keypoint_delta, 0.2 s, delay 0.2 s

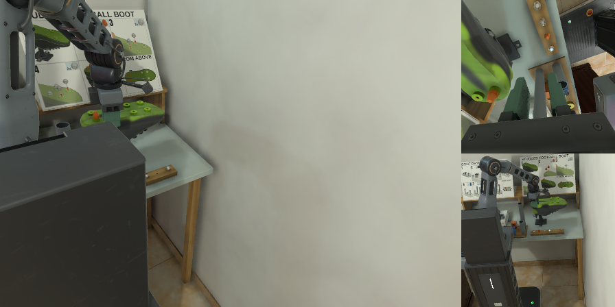R -273 449 751, 0 100 0, 47 0 -88, 28. Base. Camera 689, 8 57 82, 99 -14 0

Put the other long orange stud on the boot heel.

R520551480480501477523500522 B500500500
